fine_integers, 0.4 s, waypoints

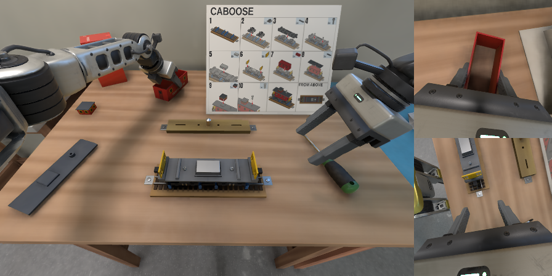R 339 -201 127, 2 44 -90, 100 -4 0, 65. L 724 134 32, 52 -24 -82, -42 -91 0, 57. Base. Head 0 48. Camera 119 0 387, 67 0 -74, 0 -100 0
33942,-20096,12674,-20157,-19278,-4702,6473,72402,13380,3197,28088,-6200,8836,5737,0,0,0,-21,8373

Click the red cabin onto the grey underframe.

33940,-20094,12672,-20155,-19278,-4703,6473,72391,13365,7283,28090,-6196,8839,4740,-15,0,1,-25,8365
